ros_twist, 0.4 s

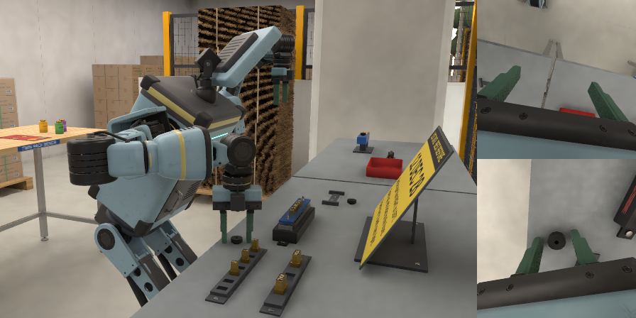R 393 -396 14, 0 -1 -100, 92 40 0, 46. L 303 309 289, 0 0 -100, 0 100 0, 110. Base. Camera 728 -1296 393, -34 92 -20, 94 35 1

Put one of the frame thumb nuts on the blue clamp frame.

right_twist: {linear: {x: 0.000, y: 0.000, z: 0.000}, angular: {x: 0.00, y: 0.00, z: 0.00}}
right_gripper: {position: 0.015}
left_twist: {linear: {x: 0.000, y: 0.000, z: 0.000}, angular: {x: 0.00, y: 0.00, z: 0.00}}
left_gripper: {position: 0.110}
cmd_vel: {linear: {x: 0.000, y: 0.000}, angular: {z: 0.000}}
